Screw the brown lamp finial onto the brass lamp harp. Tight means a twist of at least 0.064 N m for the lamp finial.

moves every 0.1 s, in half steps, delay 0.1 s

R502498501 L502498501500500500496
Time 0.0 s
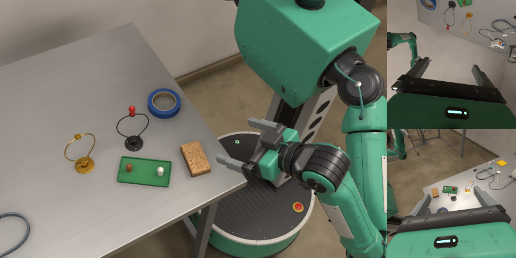C555 R481709504506549413402488486110e483764594 L542712388430544556438503421110e631765346

L501494504503496497500
L496488507505490491494
L490480511509484484500
L487476515513478479494
L484476518516474478500
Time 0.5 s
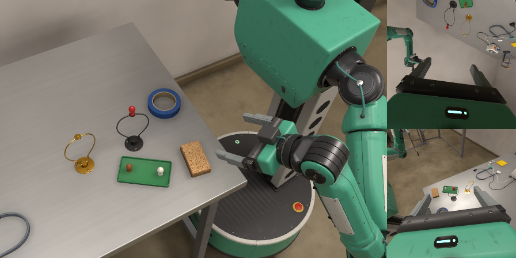C555 R481708504506549413402488486110e483764594 L540710390429547553446513417094e629761344

L483478520517474480494
L483480520517474480500
L484482518516472482494
L483484520516470482500
L480488521516470482495
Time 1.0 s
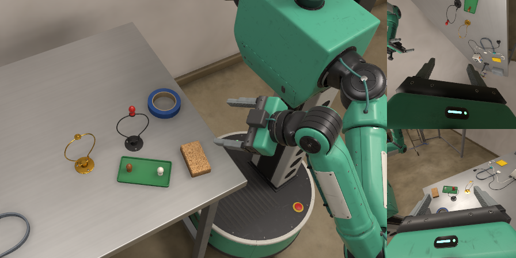C555 R480709504506549413402488486110e483764594 L534705394427554542473534410082e623749341

L480492521518470485500
L480494521517470487494
L480496521519470487500
R504498501 L479500520518470489495e461484504
L478506522518470489500
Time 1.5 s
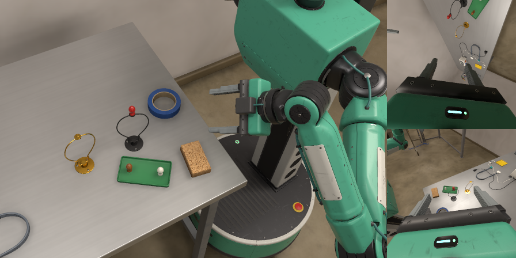C555 R481708504506549413402488486110e483764594 L528703400425558531504551414066e615740340

L476510522518470489496
L476512522518468491500
L477516524520468492496
L477522524520468492500
L474528523519470494496
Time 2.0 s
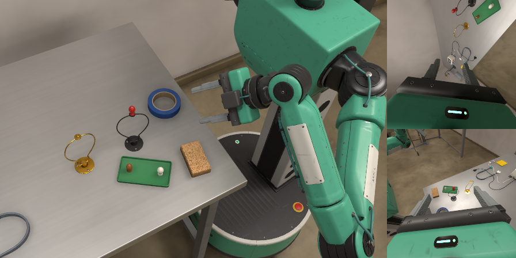C555 R481709505506549413402488486110e483764594 L521707406423561519533563429058e605737341

L473534525519470494500
L472540527521468494496
L470544526521468494500
L469552524521470492500
L468558525521470492500
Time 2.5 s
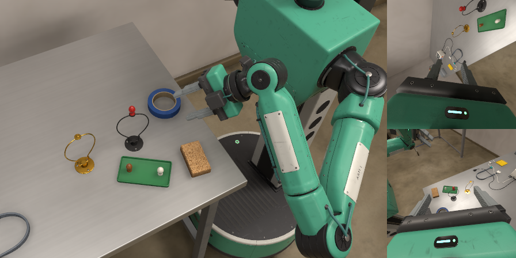C555 R480709505506549413402488486110e483764594 L512718413423563508554571455050e594739345

L468566525521470492495
L467574525520472490500
L465580524521472488500
L465588524521472486500
L465594522520472485500
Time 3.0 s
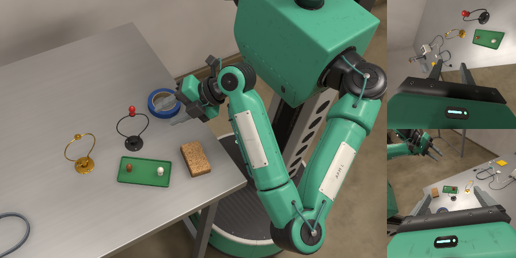C555 R480709505506549413402488486110e483764594 L502738420429570501569571486045e583749353

L464598520519474481500
L465598518518476478497
L467600517516478476500
L468600515514480475500
L469600511511482472500
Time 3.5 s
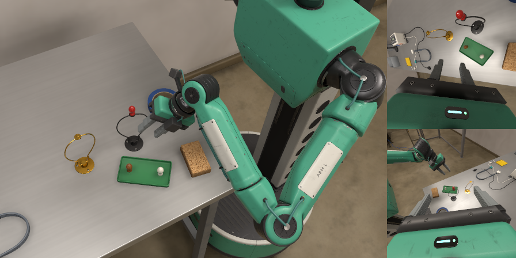C555 R480709505506549413402488486110e483764594 L492765425444583499582556514042e576763363

L472596508512484470500
L475592506511484468500
L477586505509486467500
L480576504508488469500
L483562501507492473500
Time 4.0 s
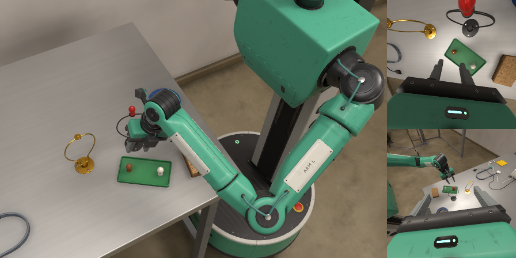C555 R480709505506549413402488486110e483764594 L484791427471596501591528531042e570772374

L490546499505494478500
L494530498503496484500
L498516499501498492500
hold
hold
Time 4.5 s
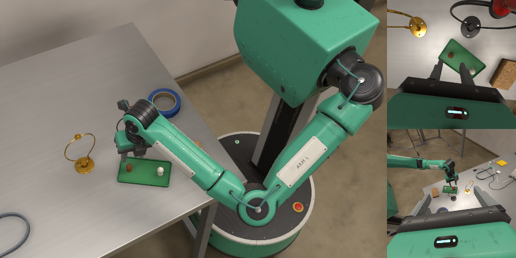C555 R480709505506549413402488486110e483764594 L481801427486599503593512536042e565773379

hold
hold
L503498499
L503496497
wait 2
L502500501
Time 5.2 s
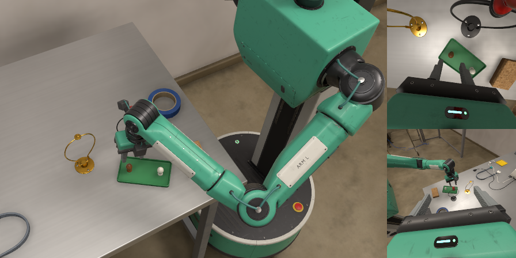C555 R480709505506549413402488486110e483764594 L482800427485599503593512536042e566773379

L497516501501500498500
L491536501501502496500
L489554501503504492500
L492560499501504492500
L497552501500504494500
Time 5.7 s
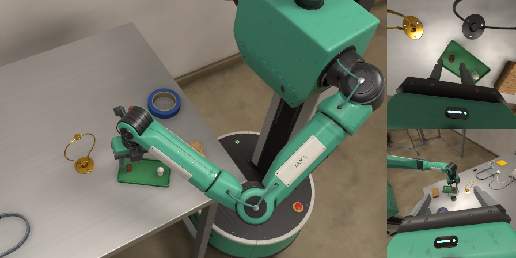C555 R480709505506549413402488486110e483764594 L479809427490599505594508534042e565775381

L502538501500504494500
L502522501
L504510501
L504502499500500500500
hold
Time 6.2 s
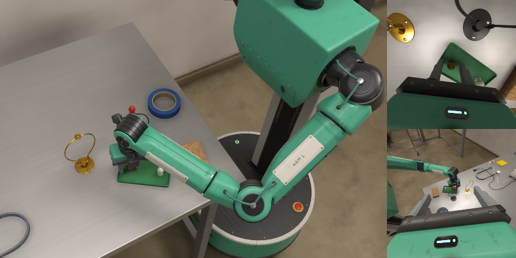C555 R480709505506549413402488486110e483764594 L479817428494600505595504532042e565777384

L503498499
hold
L502498501500500500486
hold
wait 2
L503498499500500500486
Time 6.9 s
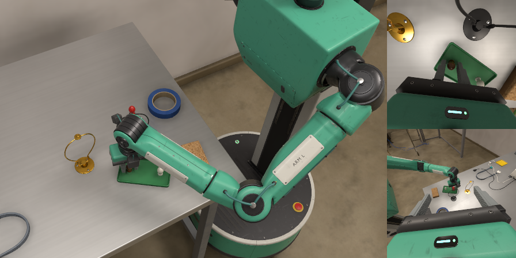C555 R480709505506549413402488486110e483764594 L479817427494600505595504532028e564777384

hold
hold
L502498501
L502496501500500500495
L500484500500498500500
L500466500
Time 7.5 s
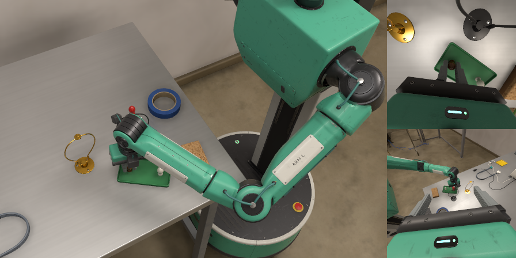C555 R480709505506549413402488486110e483764594 L479817427494600504595504532018e564777384

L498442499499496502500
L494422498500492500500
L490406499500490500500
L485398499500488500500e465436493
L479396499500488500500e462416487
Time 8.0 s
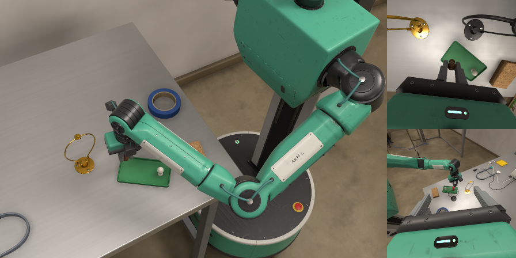C555 R480709505506549413402488486110e483764594 L476798427494600504592504538018e560770383

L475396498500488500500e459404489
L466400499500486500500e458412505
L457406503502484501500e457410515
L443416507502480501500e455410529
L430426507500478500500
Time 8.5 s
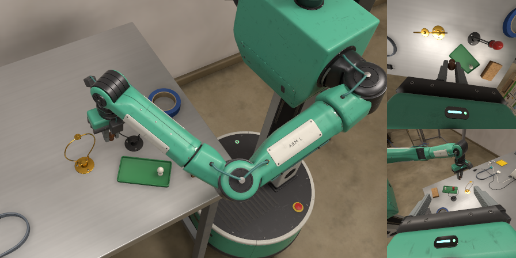C555 R480709505506549413402488486110e483764594 L466772427494600503586504551018e549747382

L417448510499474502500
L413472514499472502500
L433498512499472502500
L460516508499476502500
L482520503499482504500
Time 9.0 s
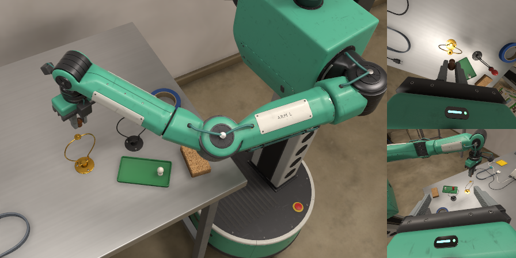C555 R480709505506549413402488486110e483764594 L446764430494600502571503570018e537730400

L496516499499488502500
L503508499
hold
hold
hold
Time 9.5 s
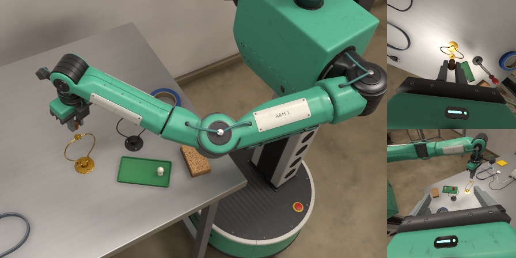C555 R480709505506549413402488486110e483764594 L444767430493600501566504575018e536731403

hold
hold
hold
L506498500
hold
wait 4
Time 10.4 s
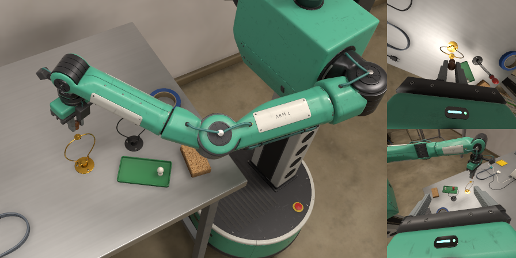C555 R480709505506549413402488486110e483764594 L445767430493600501566504575018e536731403

hold
L502514501493500496500
L502530501489500490500
L502532501487500487500
L503526499489500490500
L503518499
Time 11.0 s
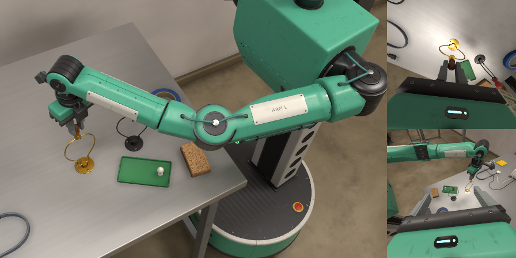C555 R480709505506549413402488486110e483764594 L444773431500600494567505574018e534731408

L504512499
L505510497500500500500
L504508499
hold
hold
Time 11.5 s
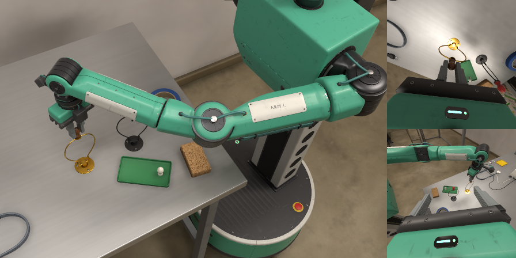C555 R481708505506549413402488486110e483763594 L444776430501600492567505574018e533731411

hold
L504502499501544496500
L504502499501590492500
L504502501501608492500
L506502502501608492500
L506502502503608491500
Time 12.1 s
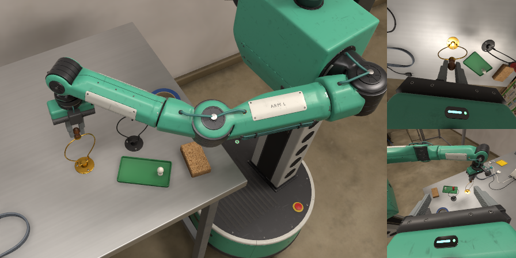C555 R480709505506549413402488486110e483764594 L444776430501600491595502532018e533730411

L506502502501610490500
L506502502501610490500
L506502500501610490500
L506500500501608490500
L506500500501608490500
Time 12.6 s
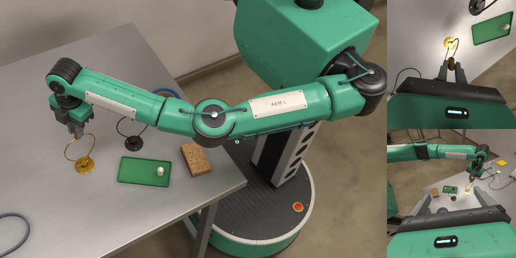C555 R480709505506549413402488486110e483764594 L444777430501600491578494437018e533728410

L508500501501610490500
L506500500501610490500
L506500500501608490500
L506500500501608490500
L506500500501610490500e499504510
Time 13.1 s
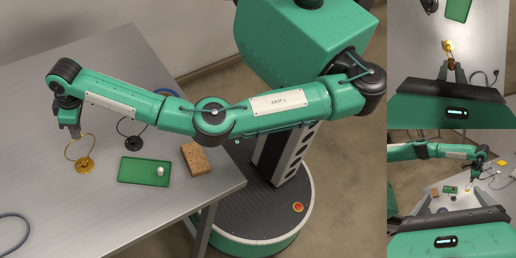C555 R480709505506549413402488486110e483764594 L444777430501600491489492401018e533726410

L506500500501610490500
L506500500501610490500
L506500500503608491500
L507500498503608491500
L507498498501610490500
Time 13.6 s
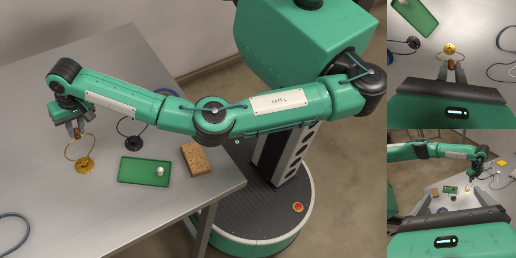C555 R480709505506549413402488486110e482763594 L444777431501600491410497457018e533726410

L507498498501608490500
L507498498501608490500
L507498498501608490500
L506498500501608490500
L504498499501608490500
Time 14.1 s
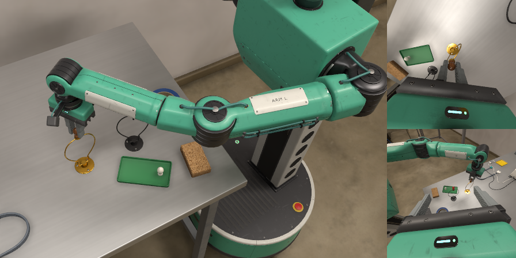C555 R480709505506549413402488486110e482763594 L444777431501600492415505553018e534725409

L504498499501608492500
L504498499501608492500
L504498499499602491500
L504492499498564493500
L504486499
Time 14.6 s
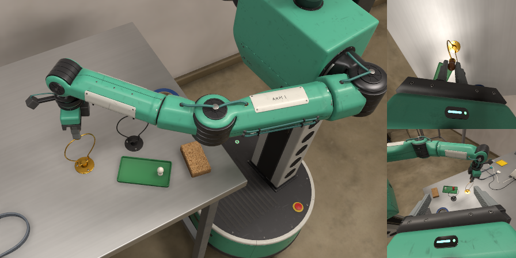C555 R481709505506549413402488486110e482763594 L444777430501600492498508600018e534724409

R504498499
hold
L504486499
hold
L504490499501500503510
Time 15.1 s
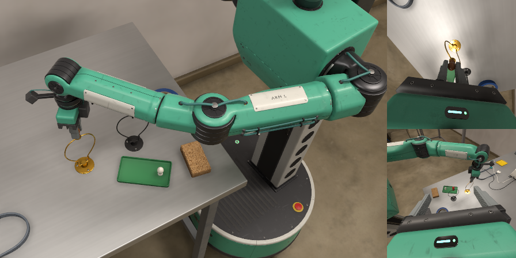C555 R480709505506549413402488486110e482763594 L444777430502600491508508599019e533723410

L504496501509500503500
L504508501518494504500
L504512501514456502500
L503504499504414501500
L503500503500394500500
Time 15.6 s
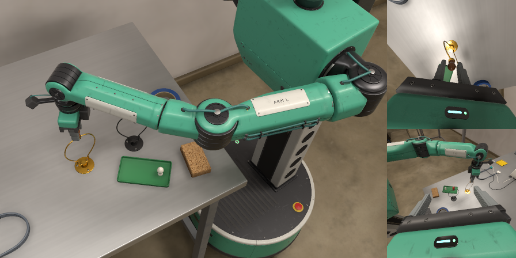C555 R481709505506549413402488486110e482764594 L444777430500600500495500600029e534725407

L506498502500390500500e497510509
L504498499500390500500
L505500497500390500500
L504498499500390500500
L504496499500390500500
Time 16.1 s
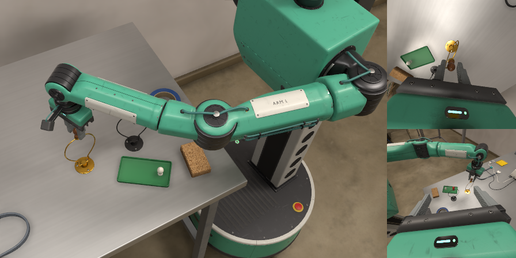C555 R481709505506549413402488486110e483764594 L444778431500600500413500549029e534726407

L504496499500392500500
L504498499500390500500
L504498499499390502500
L504498499499390502500
L504498499500390500500e496508511
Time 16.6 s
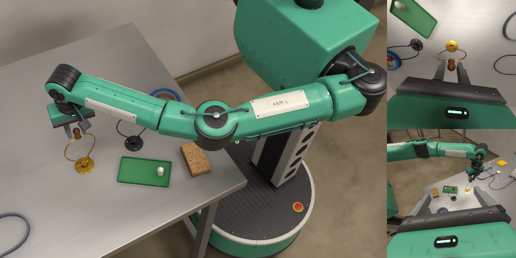C555 R480709505506549413402488486110e483764594 L444777431500600500413500451029e534727407

L504498501500392500500
L504498501500392500500
L504498499500390500500
L504498499500390500500
L504498499500390500500
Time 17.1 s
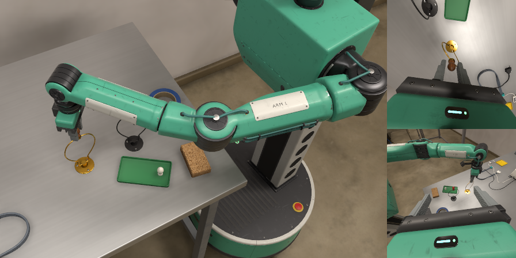C555 R480709505506549413402488486110e483764594 L444777431500600500495500400029e534728407

L504498499500390500500
L504498499500390500500
L504498499500390500500e496508511
L504496499500392500500
L504498499500392500500
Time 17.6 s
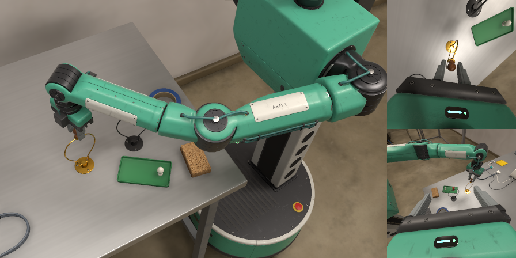C555 R480709505506549413402488486110e483764594 L444777431500600500583500444029e534729407

L504498499500390500500
L504498501500390500500
L504498499500390500500
L504498499500390500500
L504498499500396500500e495512515
